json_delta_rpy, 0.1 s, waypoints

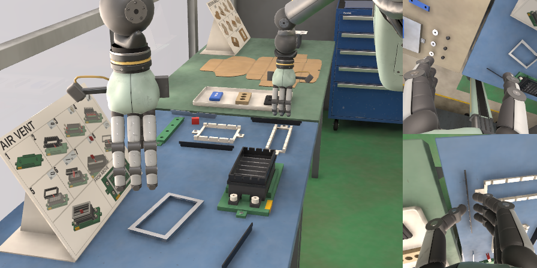R 387 -632 52, 0 12 -99, 0 99 12, 13, tips 0 -16 145, 23 14 147, 0 14 147, -23 14 146. L 478 390 326, -1 1 -100, 34 -94 -1, 126, tips 0 76 145, 23 -74 147, 0 -74 147, -23 -74 147. Base. Camera 166 1087 679, 26 -88 -38, -96 -28 -2

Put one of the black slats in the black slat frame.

{"right": {"position": {"x": -0.2, "y": 1.1, "z": -9.3}, "thumb": {"thumb_x": 0.0, "thumb_y": -1.0, "thumb_z": -0.2}, "index": {"index_x": 0.0, "index_y": 0.0, "index_z": -0.1}, "middle": {"middle_x": 0.0, "middle_y": 0.4, "middle_z": 0.1}, "ring": {"ring_x": 0.0, "ring_y": -0.2, "ring_z": -0.1}}, "left": {"position": {"x": 0.0, "y": 0.6, "z": -0.2}, "rotation": {"roll": -0.1, "pitch": 0.1, "yaw": -0.1}}, "base": {"forward": -0.1, "left": 0.1, "turn_left": 0.0}}
